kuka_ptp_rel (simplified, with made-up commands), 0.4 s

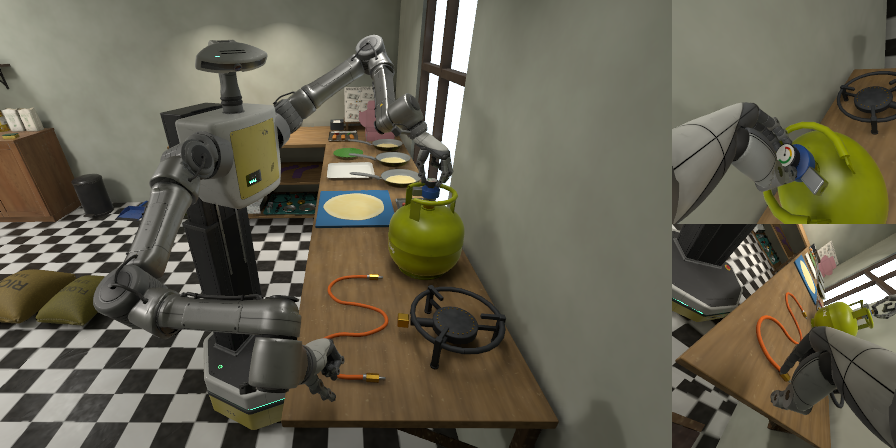R joints 24 61 -14 87 105 -82 -105, 597 -446 90, 38 13 -91, -32 95 0, 17, tips 15 27 134, 16 74 136, 7 47 80, -11 44 71. L joints 119 63 -121 122 64 -48 91, 655 175 328, -1 1 -100, -100 5 1, 30, tips 15 -28 134, 26 -74 136, 7 -73 135, -11 -45 62. Torso joints 717. Base. Camera 816 -849 732, -38 79 -49, 90 43 -3

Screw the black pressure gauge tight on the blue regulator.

R: PTP_REL {A1 -0.07, A2 0.04, A3 0.01, A4 0.22, A5 -0.03, A6 0.08, A7 0.14}
L: PTP_REL {A1 0.35, A2 2.49, A3 -0.36, A4 -5.46, A5 25.98, A6 18.60, A7 -53.24}
L: GRIP(14.7)
L: SET_thumb({thumb_x 0.9, thumb_y -5.7, thumb_z -2.0})
L: SET_index({index_x -0.5, index_y 2.8, index_z -0.9})
L: SET_middle({middle_x 0.1, middle_y 2.7, middle_z -0.9})
L: SET_ring({ring_x 0.0, ring_y -2.2, ring_z -1.2})
